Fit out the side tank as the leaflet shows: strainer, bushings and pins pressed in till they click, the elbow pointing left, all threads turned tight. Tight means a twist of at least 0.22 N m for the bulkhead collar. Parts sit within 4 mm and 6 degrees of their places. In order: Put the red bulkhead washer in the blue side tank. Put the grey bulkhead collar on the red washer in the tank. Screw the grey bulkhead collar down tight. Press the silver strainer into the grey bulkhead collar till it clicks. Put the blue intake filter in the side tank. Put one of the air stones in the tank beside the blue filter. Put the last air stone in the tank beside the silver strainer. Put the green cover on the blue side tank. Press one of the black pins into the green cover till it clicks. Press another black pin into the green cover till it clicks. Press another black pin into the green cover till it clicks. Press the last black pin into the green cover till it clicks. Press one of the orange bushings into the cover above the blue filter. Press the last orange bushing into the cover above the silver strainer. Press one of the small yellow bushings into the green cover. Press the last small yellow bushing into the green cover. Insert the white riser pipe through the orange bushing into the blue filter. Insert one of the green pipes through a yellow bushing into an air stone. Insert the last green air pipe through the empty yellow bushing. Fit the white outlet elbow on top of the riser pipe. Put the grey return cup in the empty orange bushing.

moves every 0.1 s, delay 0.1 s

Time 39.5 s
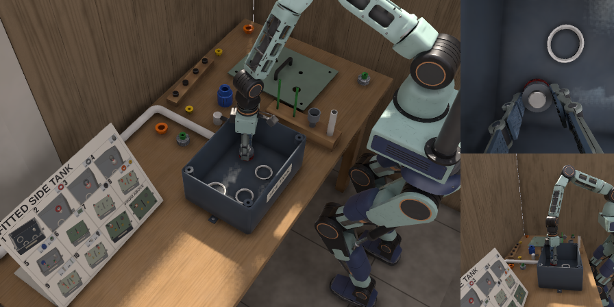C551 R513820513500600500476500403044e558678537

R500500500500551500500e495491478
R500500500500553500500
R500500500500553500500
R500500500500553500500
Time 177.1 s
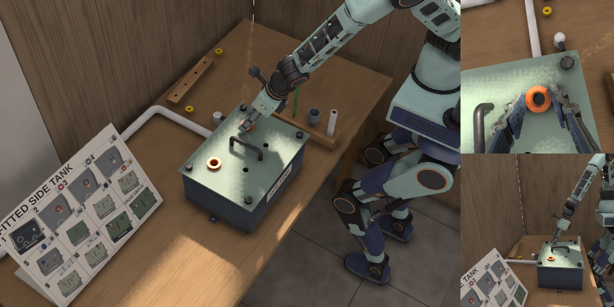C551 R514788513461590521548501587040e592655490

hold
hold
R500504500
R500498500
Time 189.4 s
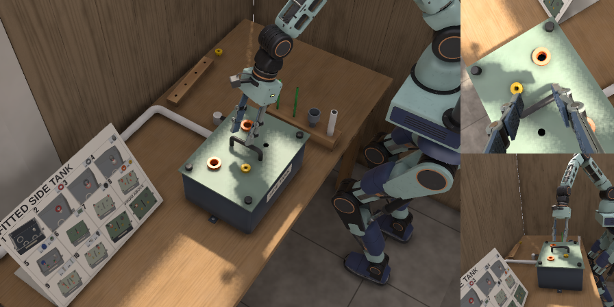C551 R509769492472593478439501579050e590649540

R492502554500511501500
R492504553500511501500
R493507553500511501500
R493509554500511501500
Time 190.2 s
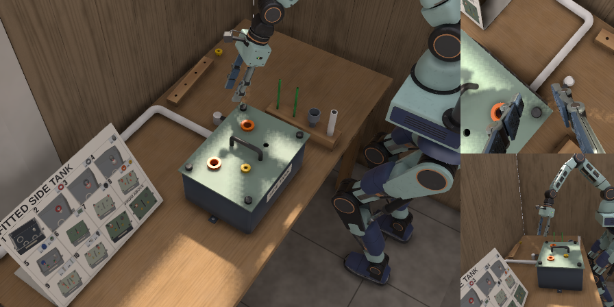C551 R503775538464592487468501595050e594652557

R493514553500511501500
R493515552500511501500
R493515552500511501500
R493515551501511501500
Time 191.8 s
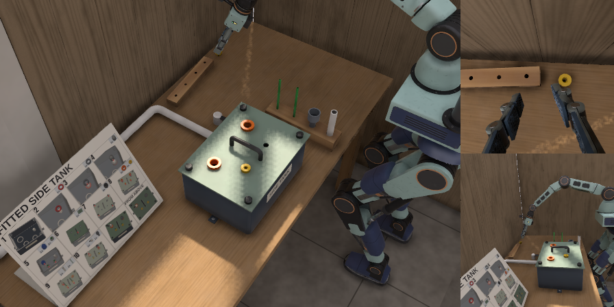C551 R491804625460591512530501596050e585690584

R495514535501507501500
R496509522501505501500
R498504511
hold
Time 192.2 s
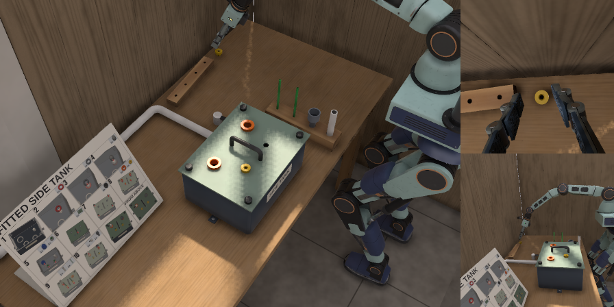C551 R489809638460590516539501592050e583705586

R500500501
hold
R500501500500500500492
R500508500
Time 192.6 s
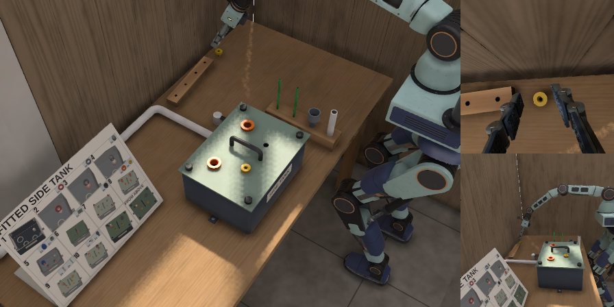C551 R489809639460590516539501592050e583705586

R499516500
R499520500
R500520500
R500516500
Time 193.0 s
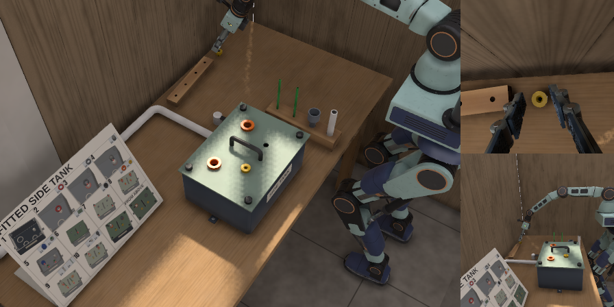C551 R489817639460590516539501592042e582712586

R500513500
R500507500
hold
hold
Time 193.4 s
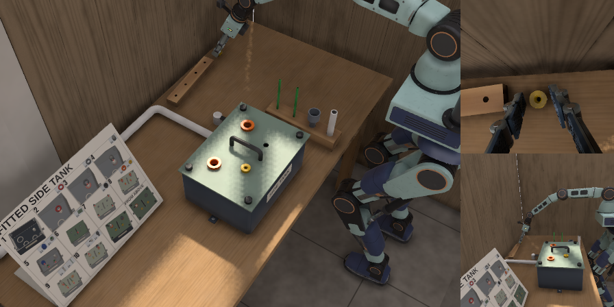C551 R489821639460590516539501592042e582715586

R500500500500500501460
hold
R500500500500500500500
hold
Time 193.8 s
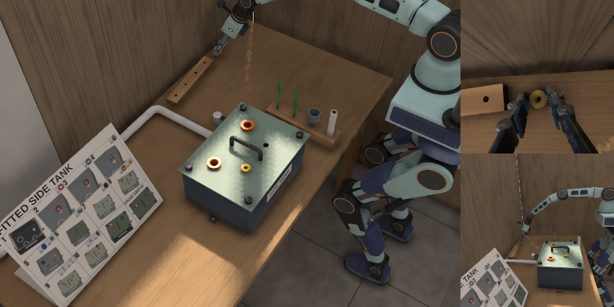C551 R489821638459590516539501592028e582714586

R500500500
hold
hold
hold
R501491499
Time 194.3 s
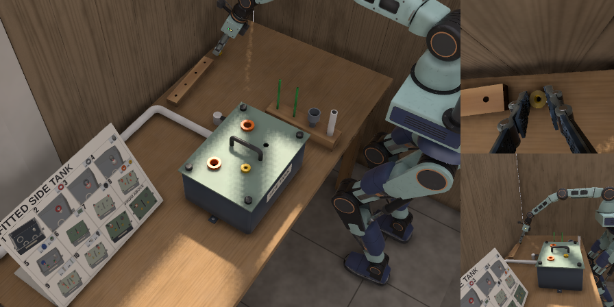C551 R489821638460590516539501592027e582714586

R502482495
R504474484500498500500
R507473471500496499500e507455498
R510471462500494499500e510450495
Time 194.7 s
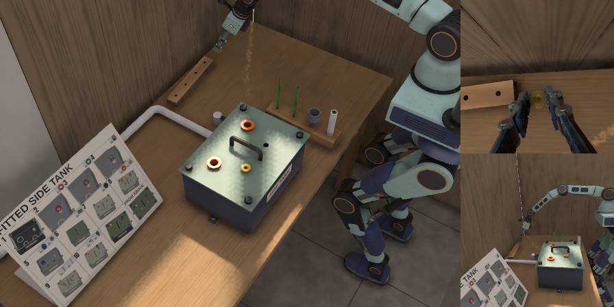C551 R490813634459590516537501593027e583705586

R512471456499493500500e509450490
R512472453499493500500e509453486
R512474452499493499500e509458484
R512476451499493499500e510461483
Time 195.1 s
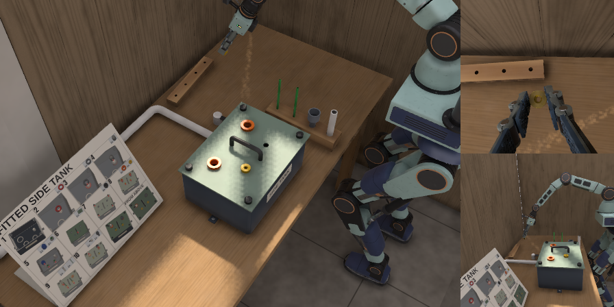C551 R496799612457590512527500596027e588678580

R513477451499493499500
R513477450499493499500
R512478450500493499500
R512479450500493499500
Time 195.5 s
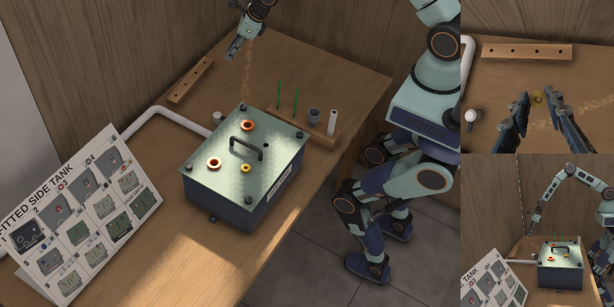C551 R501790594457590508519500598027e591667573

R512480449499492499500
R513481449499492499500
R513482449499493500500
R513483449499493500500
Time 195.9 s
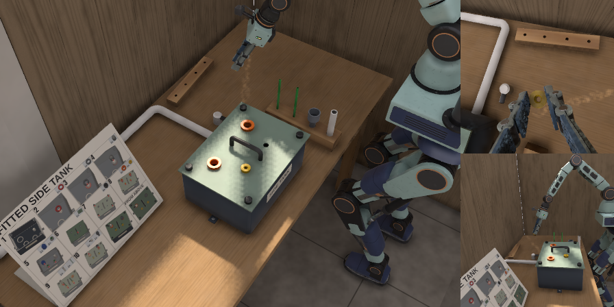C551 R507781572456590503508500600027e595654562

R513484449500492499500
R513485448500492499500
R513487448500493499500
R514488448499493500500
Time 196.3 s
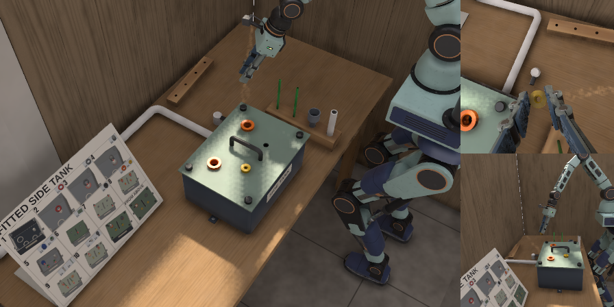C551 R513774550456590499497500600027e600645551

R514489448499492500500
R514491448499492499500
R514494447500492499500
R514496447500492500500
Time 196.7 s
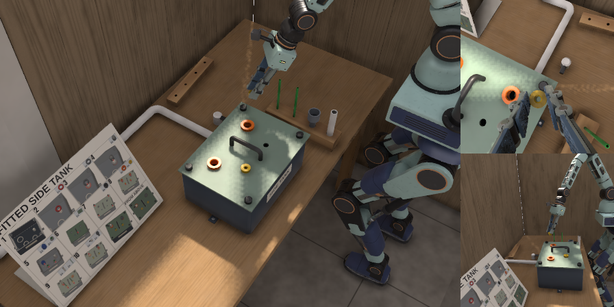C551 R519770527457590493486500599027e604639540

R514498446500492500500
R513502449499493499500
R512505452499493499500
R510507463500495500500
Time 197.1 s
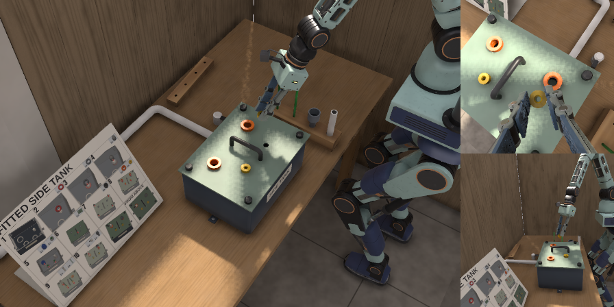C551 R526770502459590488473501596027e606637526

R507506475500497500500
R504504486499498500500
hold
hold
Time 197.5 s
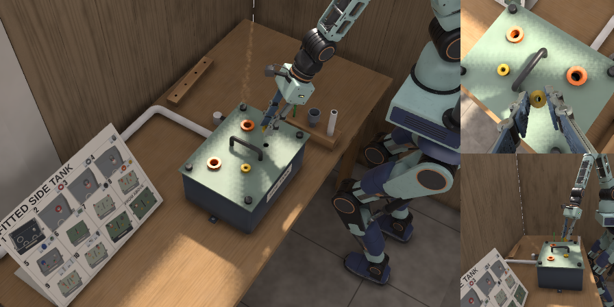C551 R528772495459590486470501596027e605637521

hold
R500511501
R500522501
R500526500501500501500
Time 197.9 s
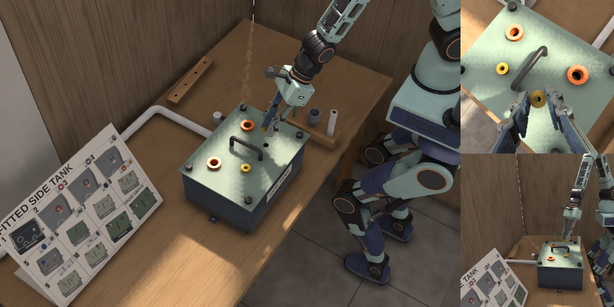C551 R528775495459590486470501596027e604638521

R501523500
R501518500
R500515500
R500512500
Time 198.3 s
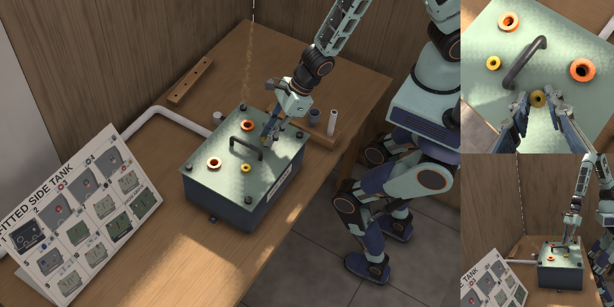C551 R528785495458590487470500595027e596644515

R501512500
R500512500
R501513501500500499500
hold
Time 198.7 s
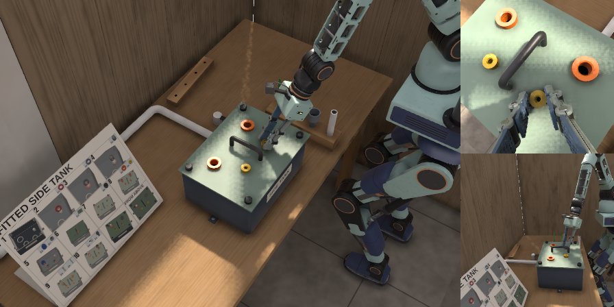C551 R528788495457589486470500595027e593646513

hold
hold
R501504500
R501498500
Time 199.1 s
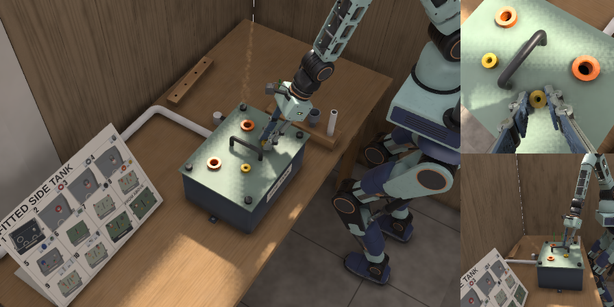C551 R528788495457589486470500595027e593646514

R501497500
hold
hold
R500497501500500500514
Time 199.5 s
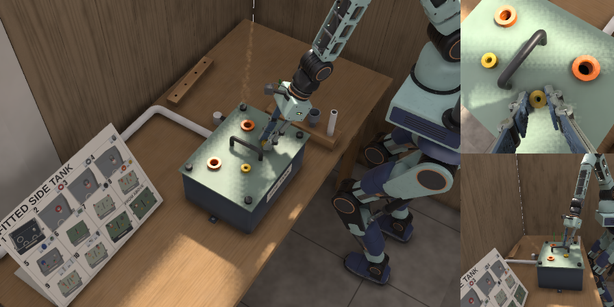C551 R528788495459590487470500595027e594646514

hold
hold
hold
hold
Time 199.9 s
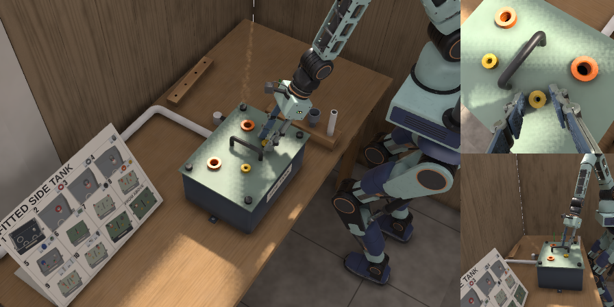C551 R528787495459590487470500595041e594645514

hold
R501492500
R502484500500499500500
R506483503500495499503
R511487507501491498500
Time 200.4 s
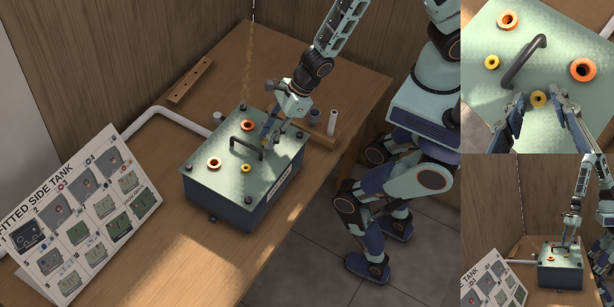C551 R529783495459590486469500595041e598642518

R516489510501487497500
R521490511501483496500
R522491514502482496500
R522493514502482496500
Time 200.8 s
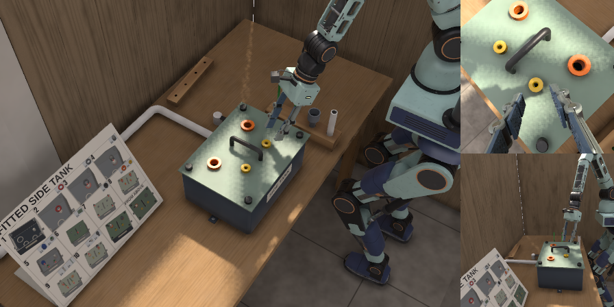C551 R536778500467592481450500586044e603639537

R521495512502482496500
R522496513502481496500
R522497513502481497500
R522498514503482497500
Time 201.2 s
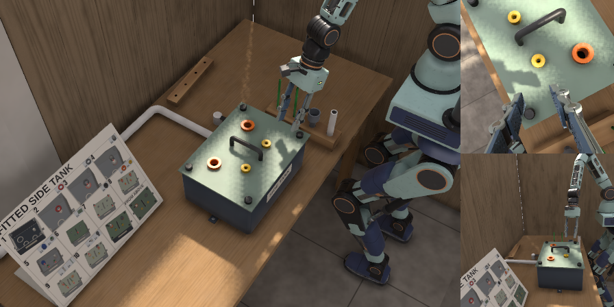C551 R544776505476594477431500572044e607640550

R522499513503482497500
R523499513503482497500
R523500514503482497500e510506522
R522501513504482498500e509505518
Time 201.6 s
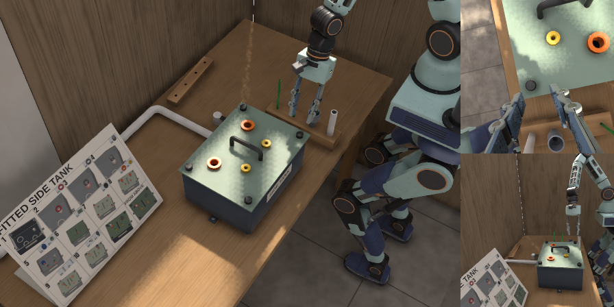C551 R556775512487596476412500547044e614642562

R522502513504482498500
R522503513504482498500
R521504514504482499500
R522505514505482499500
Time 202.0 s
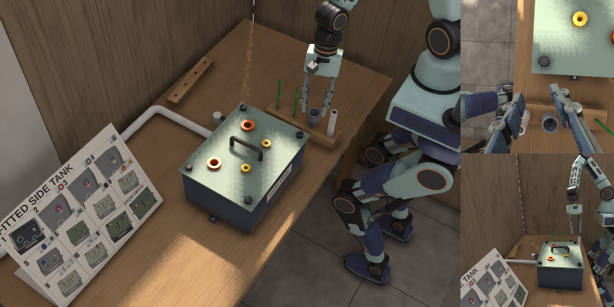C551 R564775517494598479403500525044e617643567

R523507514505482499500
R522508513504482499500
R521510513504483500500
R520511512504484500500
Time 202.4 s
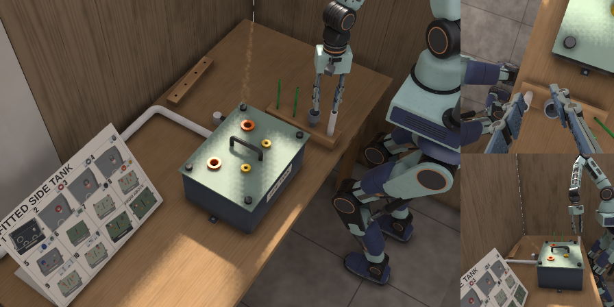C551 R573778523500599485400500498044e620644569

R515510509503487500500
R510508506502492500500
R506504503501496500500
R502501501
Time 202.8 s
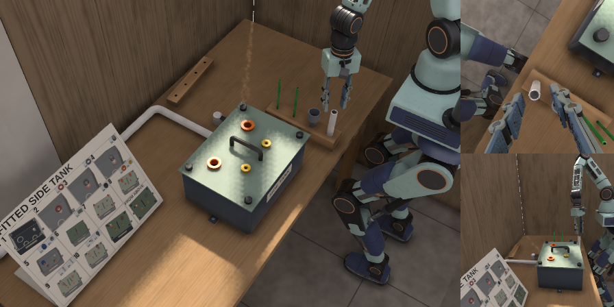C551 R580782527502599489402500479044e620644570

hold
hold
R501509501501500500491
R502518502
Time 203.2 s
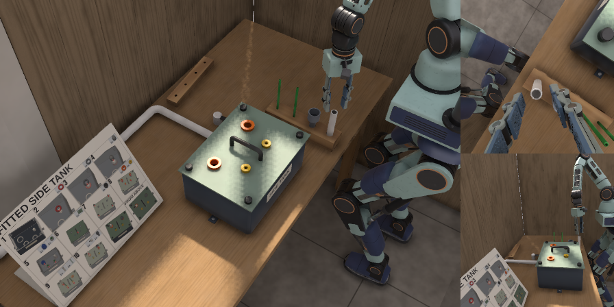C551 R581783527502599490403500477044e619644569

R501521501
R501518500
R500517500
R500515500
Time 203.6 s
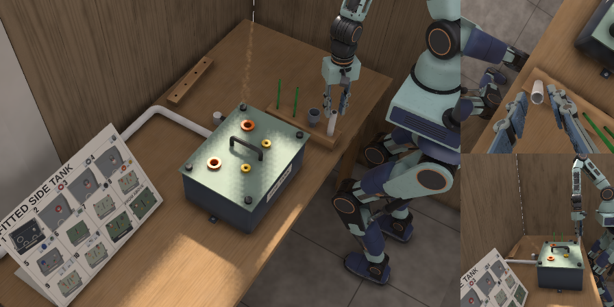C551 R581791528502599490403500477035e612647569

R500509500
hold
hold
R500499500500500500465
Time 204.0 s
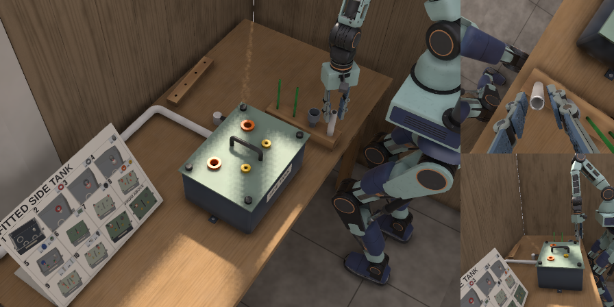C551 R581795528502599490403500477035e607649568

hold
hold
hold
hold
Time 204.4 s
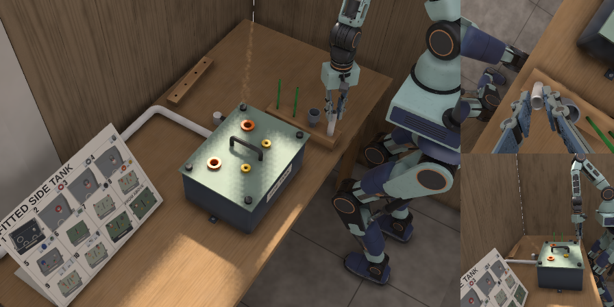C551 R581795528502599490403500477020e608649568

hold
hold
hold
R500487500
R499473501
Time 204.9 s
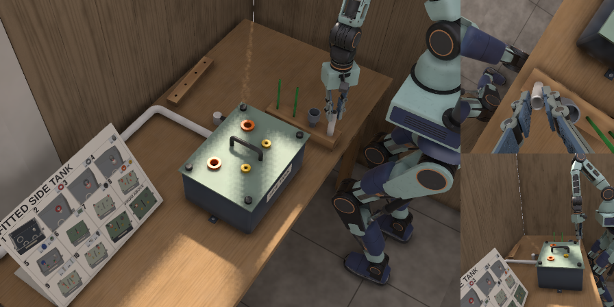C551 R581794527503599490403500477020e610648568

R500461501e541484505
R498455499500501500500e546483502
R491453495500503500500e539485496
R482454490499506499500
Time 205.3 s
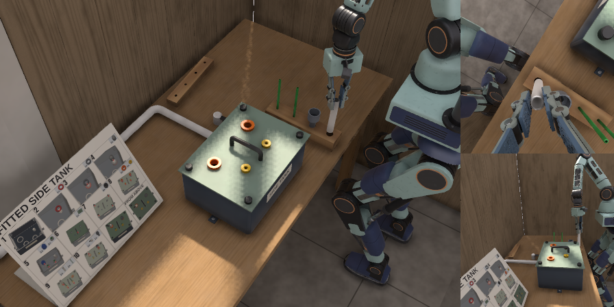C551 R581777527502600491402500479020e628640567

R473458485499510499500
R467462482499512500500
R462465478499514500500
R460469477500515500500
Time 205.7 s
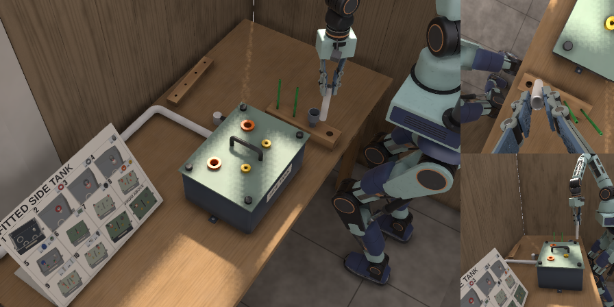C551 R569759521500600490400500494020e629637562

R457472477500516500500
R457475476500516500500
R455478476499516501500
R455480475499516501500
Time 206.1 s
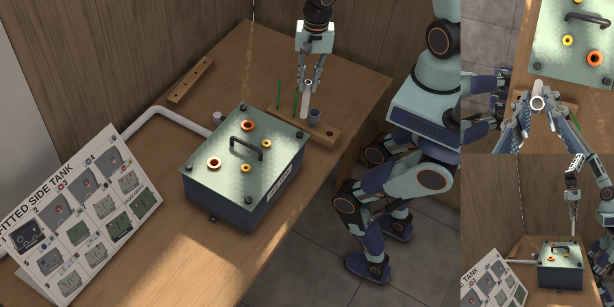C551 R553748512500600490401501515020e621637557

R454483475500517501500
R453486474500518501500
R453491473500518501500
R453494474500517501500
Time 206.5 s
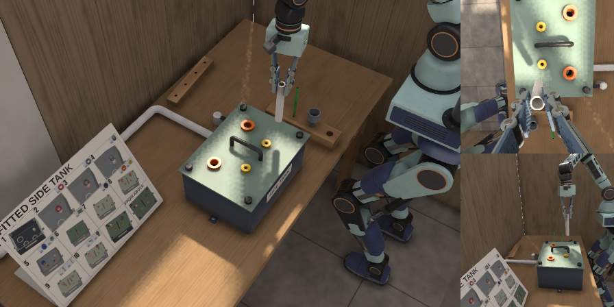C551 R530740499497600491409501542020e601643548

R452498474500517501500
R452502474500518501500e462525478
R453508474500518502500e463529476
R454514476500517502500e466531473
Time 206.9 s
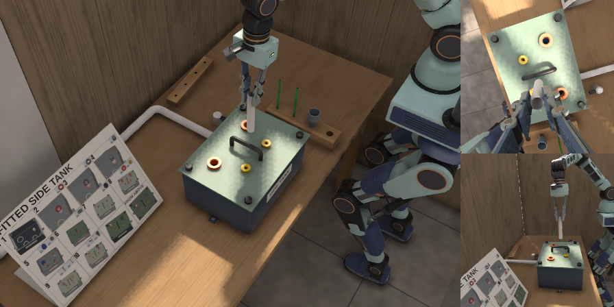C551 R512740489496600492422502562020e588651541

R457519477500515502500
R461523479500514501500
R472521485500510501500
R482516491499507502500
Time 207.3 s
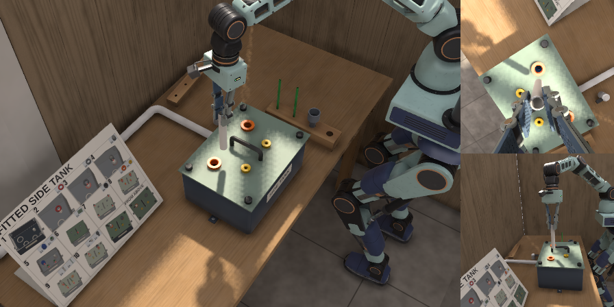C551 R494747479494600494438501579020e573666528

R491508497
R497503500500501501500
hold
hold
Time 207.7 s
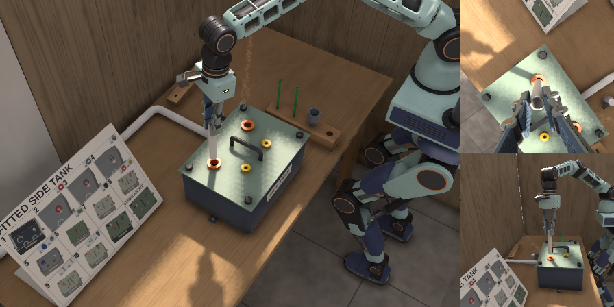C551 R489752477492599494444501583020e570671524

R500507500
R500514499
R500516499500500499500
R500512500
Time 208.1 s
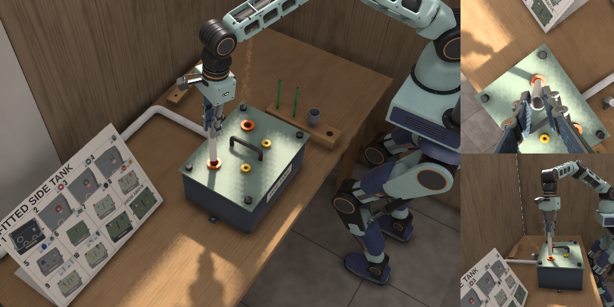C551 R489756476492600494444501583020e569673524

R500510500
R500509500
R500506500
hold
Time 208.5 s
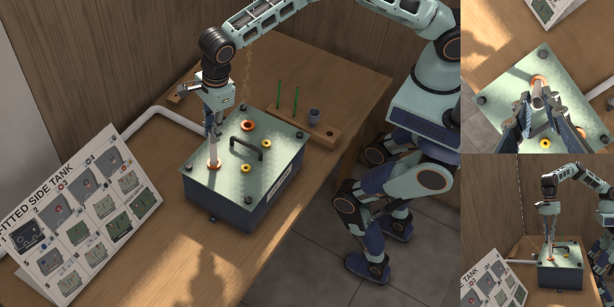C551 R489760476493600494444501583020e568674524

hold
hold
R500510500
R500522500
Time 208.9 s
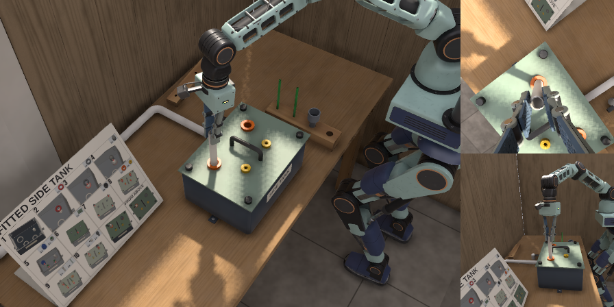C551 R489761476493600494444501583020e569674524

R500530500
R500531500
R500528500
R500524500
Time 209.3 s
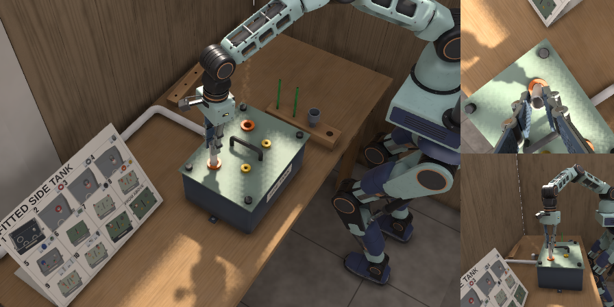C551 R489773476493600494444501583020e566678524

R500519500
R500514500
R500512500
R500510500
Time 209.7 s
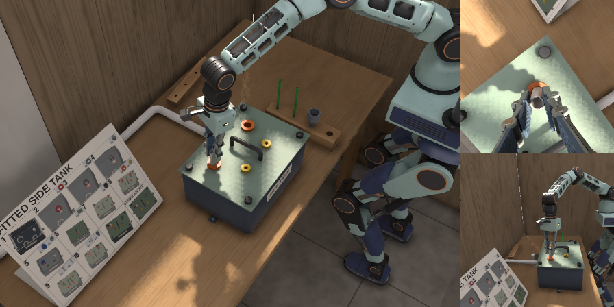C551 R489782476493600494444501583020e565682524

R500506500
hold
hold
R500502500500500500514
hold
